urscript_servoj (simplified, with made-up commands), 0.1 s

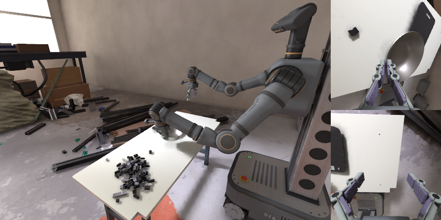R joints 57 0 59 0 -116 0, 641 -216 169, 0 0 -100, 0 -100 0, 106. L joints 28 29 80 56 -103 18, 557 295 89, 11 -47 -88, 22 -85 48, 3. Torso joints 303. Camera 113 950 553, 53 -77 -35, -83 -56 -2
right: servoj([0.9889, -0.0008, 1.0321, -0.0028, -2.0189, -0.0005])
right: rq_move(0)
left: servoj([0.4870, 0.5068, 1.4044, 0.9845, -1.7934, 0.3073])
left: rq_move(248)
set_torso([0.303])

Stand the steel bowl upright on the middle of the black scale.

right: servoj([0.9887, 0.0000, 1.0322, -0.0011, -2.0191, -0.0003])
left: servoj([0.5837, 0.3428, 1.3240, 0.8203, -1.7837, 0.3415])
left: rq_move(254)
